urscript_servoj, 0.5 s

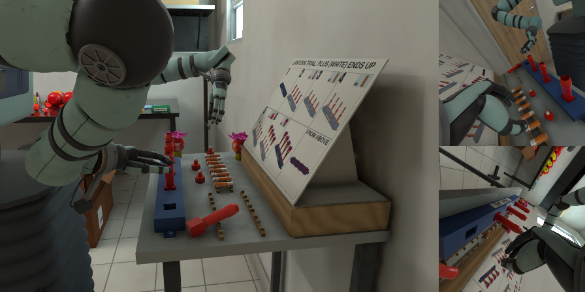R joints 90 40 -125 139 -3 -102 73, 386 -41 895, 95 2 -30, -2 100 0, 9, tips 12 29 104, 17 50 105, 3 50 105. L joints 57 54 -29 71 143 -117 -16, 521 271 933, -24 -3 -97, -12 99 0, 39, tips 13 -14 104, 18 -66 105, 3 -66 105. Torso joints 229. Base. Camera 405 -629 1107, 14 95 -28, 99 -15 0
servoj([1.5654, 0.6976, -2.1835, 2.4174, -0.0490, -1.7722, 1.2772]) # right
rq_move(228) # right
set_thumb([0.012, 0.029, 0.104]) # right
set_index([0.017, 0.050, 0.105]) # right
set_middle([0.003, 0.050, 0.105]) # right
servoj([0.9948, 0.9378, -0.5077, 1.2467, 2.4885, -2.0388, -0.2803]) # left
rq_move(131) # left
set_thumb([0.013, -0.014, 0.104]) # left
set_index([0.018, -0.066, 0.105]) # left
set_middle([0.003, -0.066, 0.105]) # left
set_torso([0.229])
set_base([0.000, 0.000, 0.0000])

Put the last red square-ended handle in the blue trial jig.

servoj([1.7038, 0.7332, -2.2303, 2.3595, -0.0787, -1.4592, 1.3602]) # right
rq_move(167) # right
set_thumb([0.012, 0.018, 0.104]) # right
set_index([0.017, 0.060, 0.105]) # right
set_middle([0.003, 0.060, 0.105]) # right
servoj([0.9931, 0.9351, -0.5079, 1.2428, 2.4862, -2.0385, -0.2837]) # left
rq_move(129) # left
set_thumb([0.012, -0.013, 0.104]) # left
set_torso([0.230])
set_base([0.000, 0.000, 0.0001])
